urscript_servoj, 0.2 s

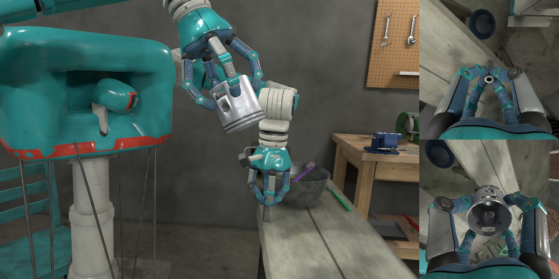R joints 94 28 -57 84 70 -88 105, 551 19 297, 48 18 -86, 77 -55 32, 54, tips 0 -37 122, 37 0 122, 0 30 122, -30 0 122. L joints 61 48 -58 99 -104 93 -76, 470 232 52, 0 -1 -100, -71 -71 1, 7, tips 0 10 122, 10 0 123, 0 -10 123, -10 0 123. Torso joints 609. Camera 888 -312 331, -74 64 -21, 65 76 4
servoj([1.6428, 0.4889, -0.9988, 1.4725, 1.2227, -1.5377, 1.8296]) # right
rq_move(146) # right
set_thumb([0.000, -0.037, 0.122]) # right
set_index([0.037, 0.000, 0.122]) # right
set_middle([0.000, 0.030, 0.122]) # right
set_ring([-0.030, 0.000, 0.122]) # right
servoj([1.0593, 0.8440, -1.0155, 1.7249, -1.8208, 1.6269, -1.3350]) # left
rq_move(242) # left
set_thumb([0.000, 0.010, 0.122]) # left
set_index([0.010, 0.000, 0.123]) # left
set_middle([0.000, -0.010, 0.123]) # left
set_ring([-0.010, 0.000, 0.123]) # left
set_torso([0.609])

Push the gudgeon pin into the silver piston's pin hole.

servoj([1.6454, 0.4881, -0.9986, 1.4725, 1.2225, -1.5414, 1.8347]) # right
rq_move(176) # right
set_thumb([0.000, 0.001, 0.103]) # right
set_index([-0.012, -0.008, 0.089]) # right
set_middle([0.010, -0.006, 0.101]) # right
set_ring([0.006, -0.011, 0.102]) # right
servoj([1.0693, 0.8472, -1.0100, 1.7292, -1.8102, 1.6373, -1.3312]) # left
rq_move(255) # left
set_thumb([0.000, -0.010, 0.109]) # left
set_index([-0.019, 0.000, 0.100]) # left
set_middle([0.000, 0.020, 0.099]) # left
set_ring([0.019, 0.000, 0.099]) # left
